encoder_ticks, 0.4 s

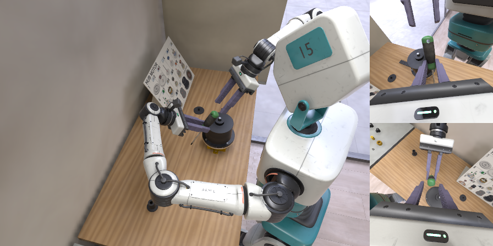R joints 139 41 -98 123 -64 63 35, 369 -30 330, 34 41 -85, 76 -65 0, 50. L joints 94 31 -91 77 147 -86 95, 411 20 226, -53 -62 -58, -77 64 0, 27. Torso joints 372. Base. Camera 54 625 1052, 40 -52 -75, -82 -57 -4
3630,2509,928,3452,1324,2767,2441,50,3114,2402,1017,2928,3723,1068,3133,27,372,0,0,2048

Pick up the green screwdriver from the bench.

3608,2493,910,3460,1286,2737,2459,50,3115,2403,1016,2929,3723,1069,3132,0,373,0,0,2048
